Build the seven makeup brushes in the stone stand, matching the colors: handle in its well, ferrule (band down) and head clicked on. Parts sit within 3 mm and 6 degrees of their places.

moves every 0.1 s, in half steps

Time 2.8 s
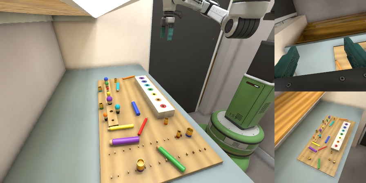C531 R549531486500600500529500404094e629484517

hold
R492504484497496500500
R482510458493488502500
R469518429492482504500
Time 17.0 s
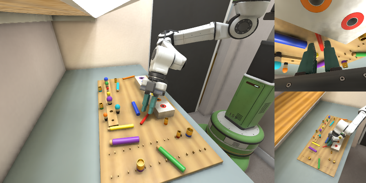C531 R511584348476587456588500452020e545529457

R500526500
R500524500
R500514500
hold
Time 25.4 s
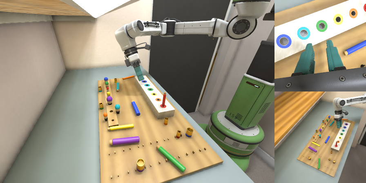C531 R505570400534590474509469405028e549513472

R473504576494488536500e542498566
R473504576495488535500e546502565
R474508574495488535500e548508561
R475508573498488534500
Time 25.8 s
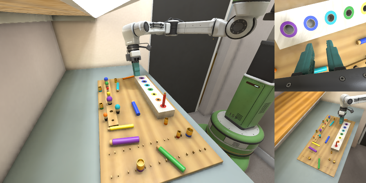C531 R499571416512595472526470408028e559513486

R475510573500488536500
R474512571500488536500
R475516573500488536500
R477518571500488536500e559526545
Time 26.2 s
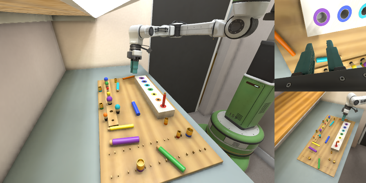C531 R494574431490595472541478411028e570518497

R478520569503486535500e556522539
R479522565503488535500
R481526556504490534500
R484526549505490529500
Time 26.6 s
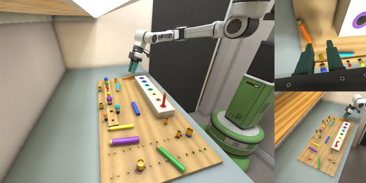C531 R489579445469591472552492415028e582525504

R488528534503492522500
R493526522502496517500
R498516509501498508500
hold
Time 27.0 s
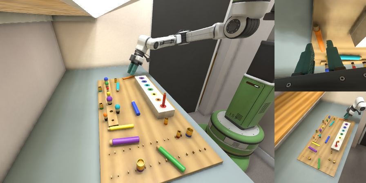C531 R487584450459587472557500418028e588531506

hold
R501514498
R501528498
R500526500
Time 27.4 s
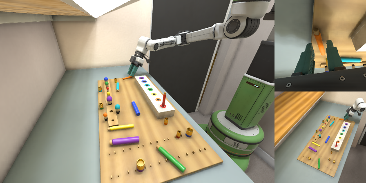C531 R488587450459587471557500418028e588533506

R500514500
hold
R501502498
hold
R500500500500500500472
hold
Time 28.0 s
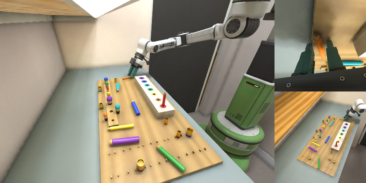C531 R487589450459587472557500418028e588534505

hold
hold
hold
hold
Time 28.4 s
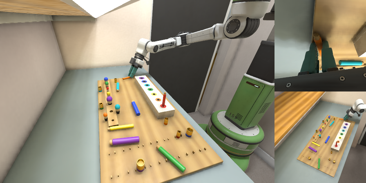C531 R487589450459587472557500418012e588534505

hold
hold
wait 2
R506482492499502492500e486472502
R511462483498506483500
